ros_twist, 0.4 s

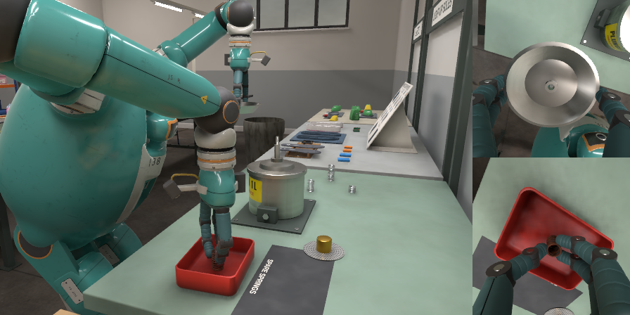R 351 -344 38, 0 -1 -100, -41 91 -1, 9, tips 0 -13 145, 12 14 146, -12 14 146. L 341 135 239, -2 0 -100, 0 -100 0, 114, tips 0 66 146, 12 -65 148, -12 -65 147. Base. Camera 440 -880 333, -10 97 -24, 99 11 -1

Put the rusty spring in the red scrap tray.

right_twist: {linear: {x: 0.000, y: 0.000, z: 0.000}, angular: {x: 0.00, y: 0.00, z: 0.00}}
right_gripper: {position: 0.011}
right_thumb: {thumb_x: 0.000, thumb_y: -0.032, thumb_z: 0.012}
right_index: {index_x: 0.000, index_y: 0.032, index_z: 0.011}
right_middle: {middle_x: 0.000, middle_y: 0.025, middle_z: 0.008}
left_twist: {linear: {x: 0.000, y: 0.000, z: 0.000}, angular: {x: 0.00, y: 0.00, z: 0.00}}
left_gripper: {position: 0.099}
left_thumb: {thumb_x: 0.000, thumb_y: 0.000, thumb_z: 0.000}
left_index: {index_x: 0.000, index_y: 0.000, index_z: 0.000}
left_middle: {middle_x: 0.000, middle_y: 0.000, middle_z: 0.000}
cmd_vel: {linear: {x: 0.000, y: 0.000}, angular: {z: 0.000}}
